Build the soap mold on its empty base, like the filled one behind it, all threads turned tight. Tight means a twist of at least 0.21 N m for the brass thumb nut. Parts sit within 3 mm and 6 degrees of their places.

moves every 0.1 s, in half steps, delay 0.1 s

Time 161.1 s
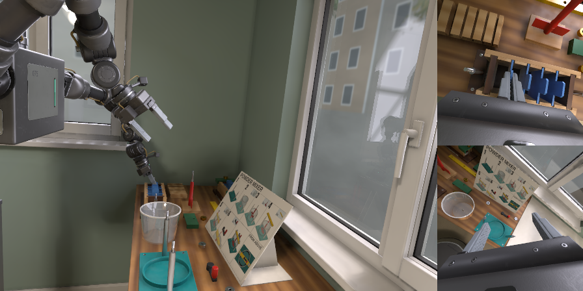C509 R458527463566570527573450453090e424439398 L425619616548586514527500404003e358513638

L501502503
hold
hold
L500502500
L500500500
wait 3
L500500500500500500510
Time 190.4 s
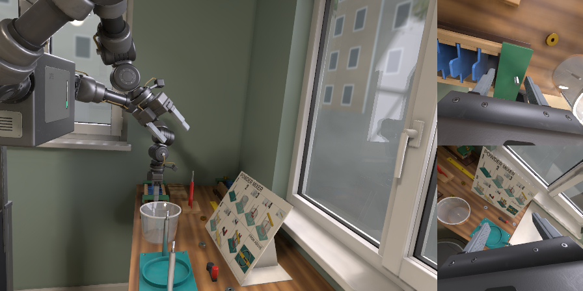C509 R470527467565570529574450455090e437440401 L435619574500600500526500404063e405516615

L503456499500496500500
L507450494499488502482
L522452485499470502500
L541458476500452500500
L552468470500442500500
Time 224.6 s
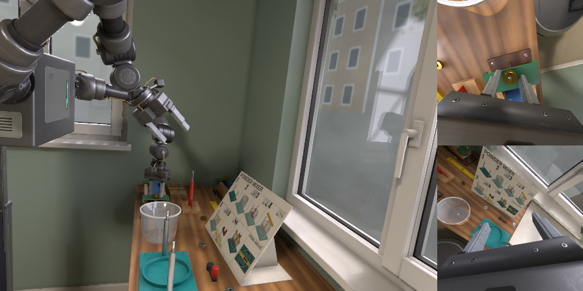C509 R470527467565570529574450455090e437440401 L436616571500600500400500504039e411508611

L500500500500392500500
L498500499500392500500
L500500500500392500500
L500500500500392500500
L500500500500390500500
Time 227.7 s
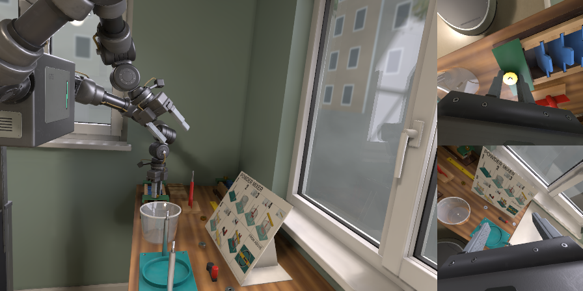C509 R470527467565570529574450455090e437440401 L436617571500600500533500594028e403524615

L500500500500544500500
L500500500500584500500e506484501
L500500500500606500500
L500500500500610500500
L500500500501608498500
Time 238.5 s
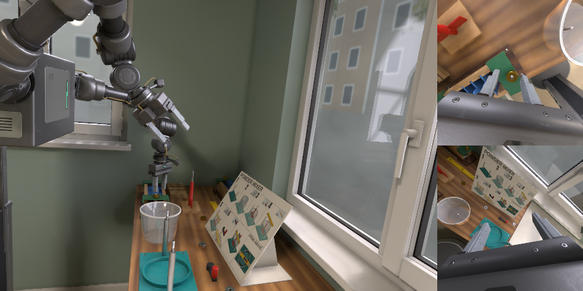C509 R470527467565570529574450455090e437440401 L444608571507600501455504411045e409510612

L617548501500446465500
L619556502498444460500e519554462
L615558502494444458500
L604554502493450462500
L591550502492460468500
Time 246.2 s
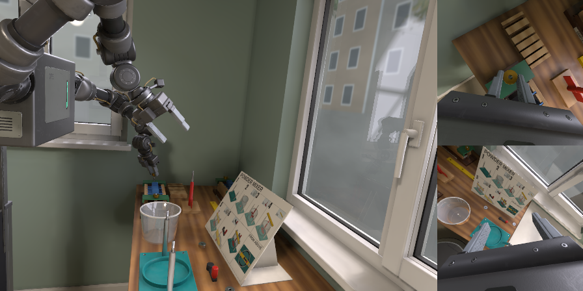C509 R470527467565570529574450455090e437440401 L419609635525587543587500450029e361514639

L500510500
L498510499
L498510499
L500510500
L500510500
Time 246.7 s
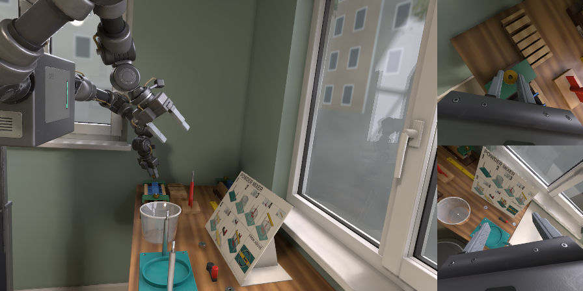C509 R470527467565570529574450455090e437440401 L419612635525587543587500450029e362516639

L500508500
L500508500
L500506500
L498506499
L498506499
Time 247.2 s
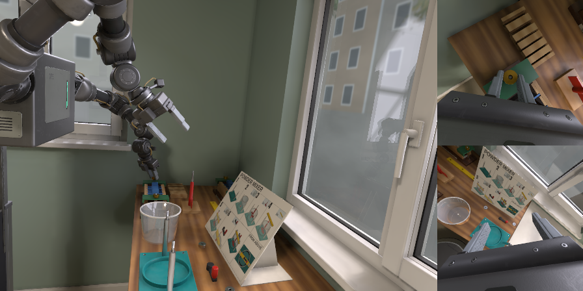C509 R470527467565570529574450455090e437440401 L419615635525587543587500450029e362517639

L500498500
hold
hold
hold
hold
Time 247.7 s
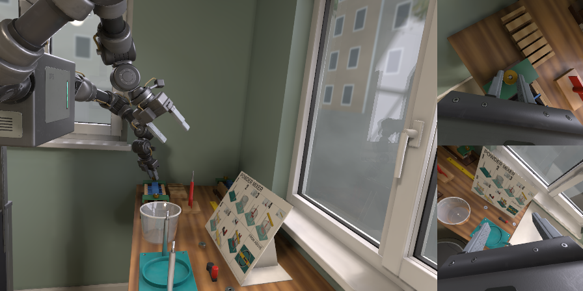C509 R470527467565570529574450455090e437440401 L419615635525587543587500450029e362517639

hold
L500500500500500500510
hold
hold
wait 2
L498500499490500507500
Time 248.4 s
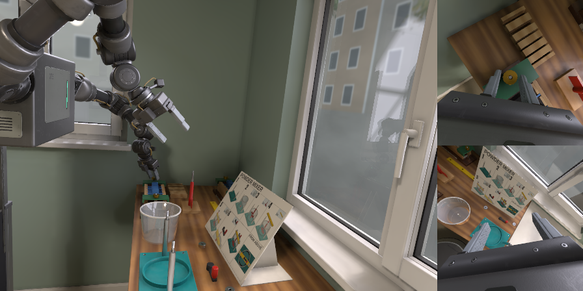C509 R470527467565570529574450455090e437440401 L419615635525587543587500450039e362517639

L498502499477500514500
L500502500469500517500
L498502499468500519500
L499502497467500521500
L499502497465500520500
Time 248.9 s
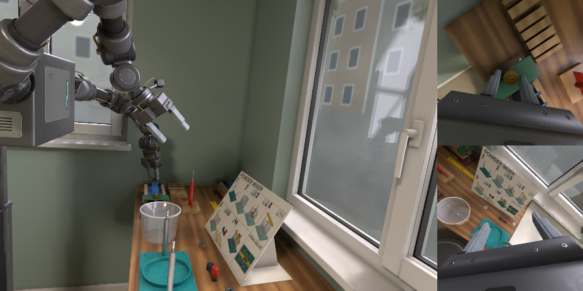C509 R470527467565570529574450455090e437440401 L418615635511597520587501450039e363514639

L501502498469500517500
L499500497471500516500
L499500497482500512500
hold
hold
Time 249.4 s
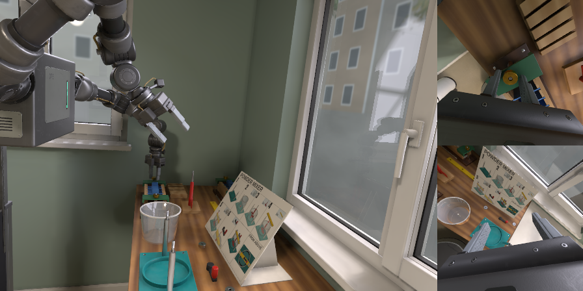C509 R470527467565570529574450455090e437440401 L419616634500600500587501450039e367514638

L498500499500500500500
hold
L500500500500498500500
L500500500500464500500
L500500500500422500500
L500500500500398500500
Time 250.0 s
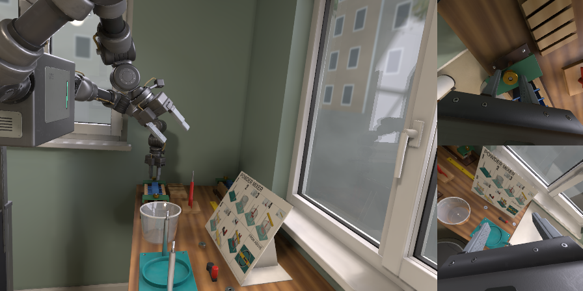C509 R470527467565570529574450455090e437440401 L418616634499600500594500466039e367515638

L500498500500392500500
L500498500500390500500e496504500
L500500500500390500500
L500500500500392500500
L498500499500392500500
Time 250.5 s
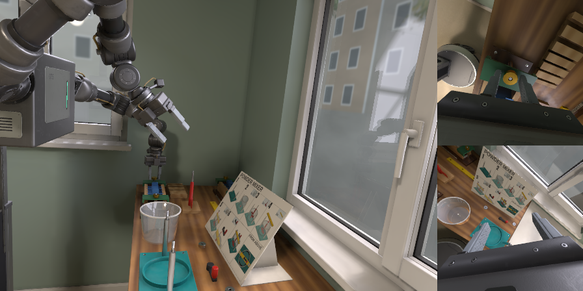C509 R470527467565570529574450455090e437440401 L419616634500600500581500558039e366517638

L500500500500392500500
L500500500500392500500
L500500500500390500500e498504499
L500498500498394499500
L500498500498426499500
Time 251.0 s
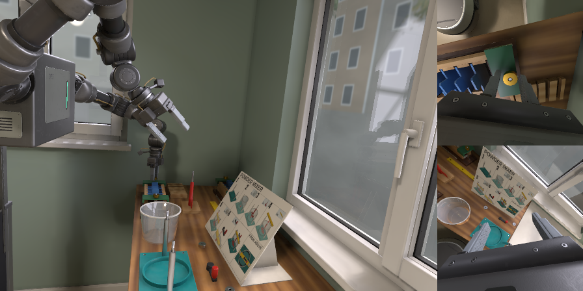C509 R470527467565570529574450455090e437440401 L418616634500600500498500600039e364519638

L500500500500466500500
hold
L501500498500500500485
hold
hold
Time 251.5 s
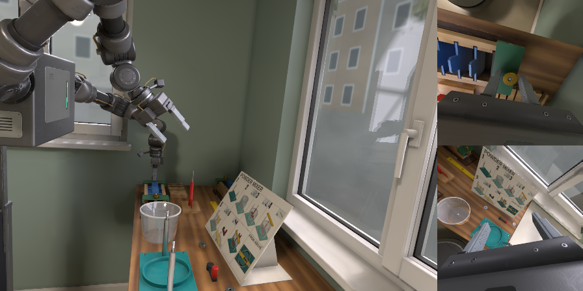C509 R470527467565570529574450455090e437440401 L419616634500600500474500596039e364520637

hold
hold
hold
L498500499500504500493
L498500499500536500504
L498500499500578500500
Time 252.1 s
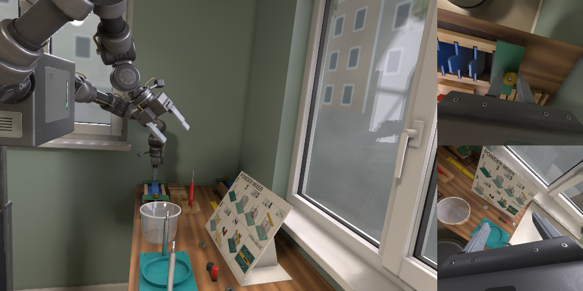C509 R470527467565570529574450455090e437440401 L419616634500600500477500597029e364520638

L498500499500604500500
L498500499500610500500
L498500499500612500500e508486501
L499500497500612500500
L499500497502612501500
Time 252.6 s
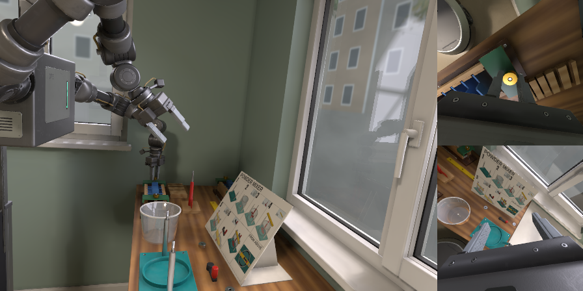C509 R470527467565570529574450455090e437440401 L419616634500600500564500577029e366517638

L499500497500612500500
L499500497500612500500
L499500497500612500500
L498500499500612500500
L499500497500612500500e502488501
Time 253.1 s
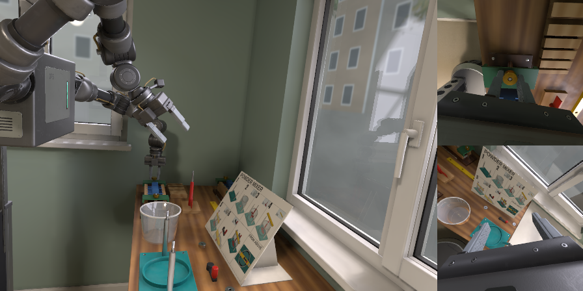C509 R470527467565570529574450455090e437440401 L419616634500600500599500488029e367515638

L498500499500612500500
L499500497500612500500
L498500499500612500500
L498500499500612500500e506488501
L498500499500612500500
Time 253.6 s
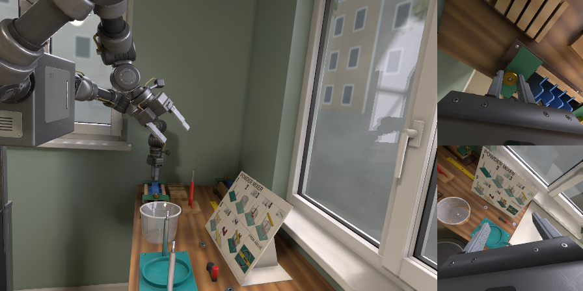C509 R470527467565570529574450455090e437440401 L419616634500600500543500410029e368513638

L498500499500612500500
L498500499500612500500
L498500499500612500500
L498500499500612500500e509486500
L498500499500608500500
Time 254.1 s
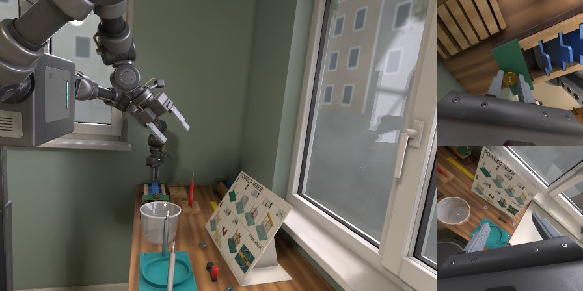C509 R470527467565570529574450455090e437440401 L419616634500600500447500415029e369510638

L498500499500576500500
L498500499500534500500
hold
hold
L498500499500500500510
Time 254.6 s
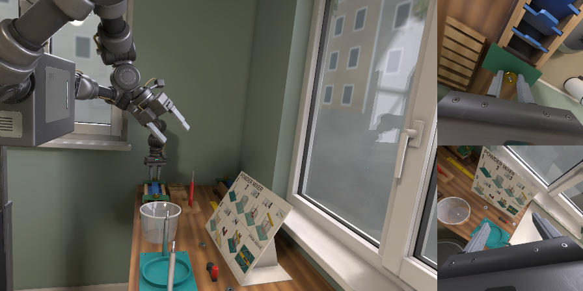C509 R470527467565570529574450455090e437440401 L419616634500600500416500446029e370509638

hold
hold
hold
L500498500500496500500
L500500500500464500500
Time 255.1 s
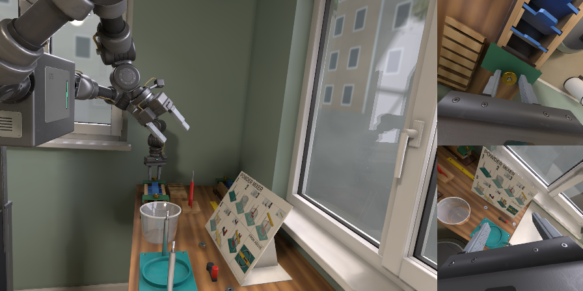C509 R470527467565570529574450455090e437440401 L418616634500600500416500446039e370509638

L500500500500422500500
L500500500500396500500
L500500500500392500500
L500500500500390500500
L500500500500392500500
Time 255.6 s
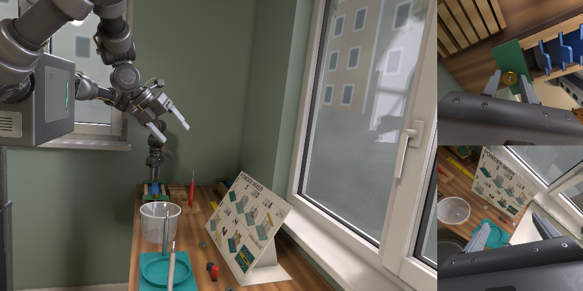C509 R470527467565570529574450455090e437440401 L418616634500600500484500401039e368512638

L500500500500390500500e500504500
L500498500500390500500
L501498498500390500500
L500500500500392500500
L500500500500392500500
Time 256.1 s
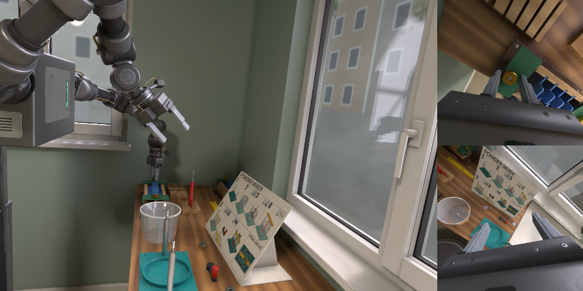C509 R470527467565570529574450455090e437440401 L419616634500600500573500432039e367514638

L498500499500390500500
L500500500500390500500
L500500500498392499500
L500498500498392499500e496504500
L500500500500390500500
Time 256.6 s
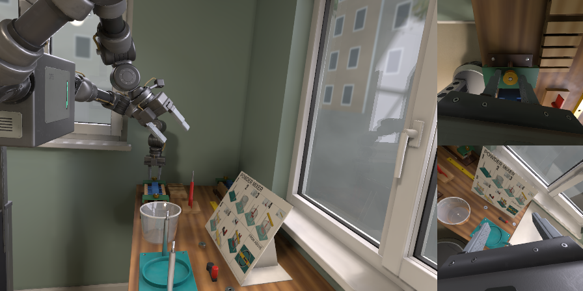C509 R470527467565570529574450455090e437440401 L418616634500600500597500524039e366516638

L500500500499390502500
L501500498499392502500
L500498500500392500500
L498500499500390500500
L498500499500392500500e496502500
